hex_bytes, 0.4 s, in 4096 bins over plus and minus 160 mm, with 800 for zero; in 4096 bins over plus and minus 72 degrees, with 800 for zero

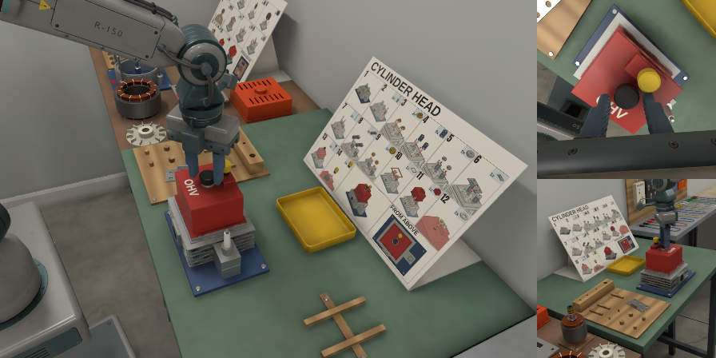R -87 480 558, 0 100 1, 94 0 -34, 38. Base. Camera 1454, 3 66 75, 100 -5 0

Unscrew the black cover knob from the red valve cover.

80A7DE8017FE7F8D059BB800800800
